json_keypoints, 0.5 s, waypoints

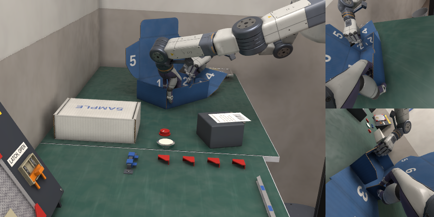R 529 -216 50, 38 -3 -92, 56 80 21, 0, tips 10 44 121, 17 54 126, 6 45 63, -10 43 56, -22 42 51. L 606 27 35, 5 8 -100, 40 91 9, 25, tips 19 -33 122, 19 -76 125, 4 -70 125, -13 -77 122, -27 -69 109. Camera 615 1524 520, 2 -94 -33, -100 -3 5
{"right": {"points": [483.8, -212.1, 161.2, 523.7, -223.6, 48.2, 535.0, -207.6, 52.3], "thumb": [9.7, 44.3, 120.7], "index": [16.6, 54.2, 126.2], "middle": [6.3, 44.7, 62.9], "ring": [-10.1, 43.2, 55.7], "little": [-22.0, 41.9, 50.9]}, "left": {"points": [600.5, 17.6, 154.5, 615.5, 47.5, 37.0, 597.4, 6.5, 32.9], "thumb": [19.2, -33.0, 121.9], "index": [19.2, -75.7, 125.4], "middle": [4.4, -70.4, 125.3], "ring": [-12.7, -77.5, 121.8], "little": [-27.5, -69.4, 109.2]}}

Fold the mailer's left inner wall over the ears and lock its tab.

{"right": {"points": [485.8, -212.7, 157.9, 525.0, -224.5, 44.7, 536.2, -208.4, 48.6], "thumb": [17.4, 71.0, 106.0], "index": [22.6, 22.3, 109.2], "middle": [6.3, 44.7, 62.8], "ring": [-10.2, 43.5, 55.5], "little": [-21.3, 41.0, 51.5]}, "left": {"points": [602.0, 23.1, 149.2, 612.7, 45.6, 31.1, 602.2, 22.3, 28.5], "thumb": [16.6, -44.1, 119.1], "index": [21.0, -62.7, 123.5], "middle": [4.4, -64.7, 124.2], "ring": [-12.7, -72.9, 120.8], "little": [-27.4, -69.6, 109.2]}}
